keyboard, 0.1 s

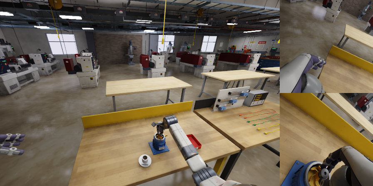R 159 631 648, 0 100 0, -16 0 99, 17, tips 14 31 124, 24 62 126, 6 62 125, -9 40 60, -21 39 54. L -440 330 285, 61 58 53, 72 -14 -68, 96, tips 15 12 123, 21 -106 124, 4 -106 125, -13 -107 122, -28 -104 102. Base. Camera 1644, 0 40 92, 100 0 0

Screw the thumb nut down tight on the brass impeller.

R> d1 e11 x14 little 0 1 -1
